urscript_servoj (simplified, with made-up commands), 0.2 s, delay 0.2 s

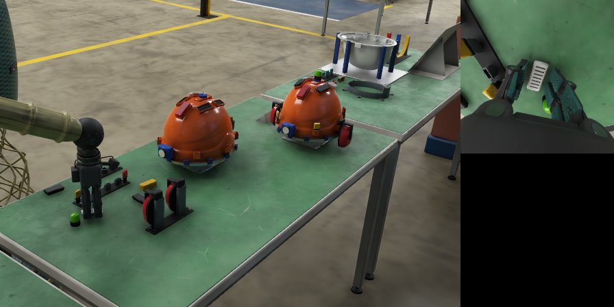R joints 135 75 24 115 -90 -66 16, 581 -509 24, 0 0 -100, 31 -95 0, 43. Torso joints 587. Base. Camera 950 -1878 875, 1 90 -43, 100 1 5
servoj([2.3542, 1.3125, 0.4139, 2.0124, -1.5680, -1.1435, 0.2739])
rq_move(157)
set_torso([0.587])
set_base([0.000, 0.000, 0.0000])

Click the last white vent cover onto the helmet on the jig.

servoj([2.3531, 1.3121, 0.4137, 2.0104, -1.5668, -1.1411, 0.2719])
rq_move(248)
set_base([0.000, 0.000, 0.0003])
